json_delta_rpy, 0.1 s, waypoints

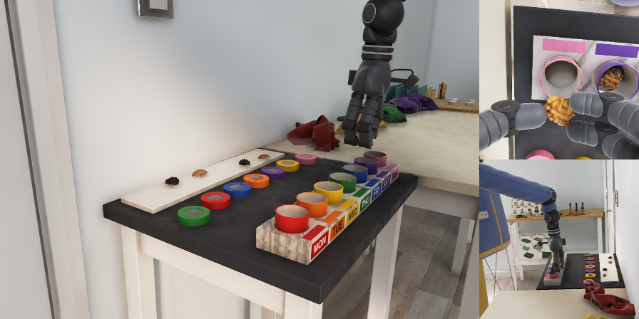R 673 -141 70, 5 2 -100, -40 92 0, 19, tips 0 -23 159, 15 19 160, -15 18 160. Camera 122 525 274, 81 -51 -28, -53 -85 1

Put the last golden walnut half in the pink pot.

{"arm": {"position": {"x": -24.4, "y": -11.1, "z": -4.8}, "rotation": {"roll": -0.4, "pitch": 0.9, "yaw": -0.1}, "grip": 0.03, "thumb": {"thumb_x": 0.0, "thumb_y": 3.0, "thumb_z": -1.0}, "index": {"index_x": 0.0, "index_y": -3.0, "index_z": -2.0}, "middle": {"middle_x": 0.0, "middle_y": -3.9, "middle_z": -1.6}}}
